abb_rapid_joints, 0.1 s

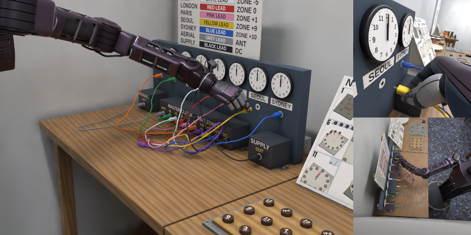R joints 76 -12 106 68 -148 -16 112, 586 -473 138, 51 -37 -78, -30 -92 24, 2, tips 13 30 105, 13 51 107, 6 38 54, -9 36 48, -18 35 44. Torso joints 721. Base. Camera -471 -1039 492, 75 58 -31, 61 -79 0
MoveAbsJ [75.9,-12.0,105.9,67.8,-147.9,-15.8,112.4], vmax, fine, tool0;
g_MoveTo 1.5;
Set_thumb [13.3,30.0,105.3];
Set_index [12.8,50.7,106.5];
Set_middle [5.7,37.5,53.7];
Set_ring [-8.7,36.2,47.9];
Set_little [-18.0,34.8,43.6];
Set_torso [721.0];
Set_base [0.0,0.0,0.0];

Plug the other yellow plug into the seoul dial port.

g_MoveTo 0.3;
Set_thumb [14.1,40.4,102.1];
Set_index [14.5,39.9,103.3];
Set_middle [5.6,37.5,53.4];
Set_ring [-8.9,35.5,47.4];
Set_little [-17.9,35.3,43.3];
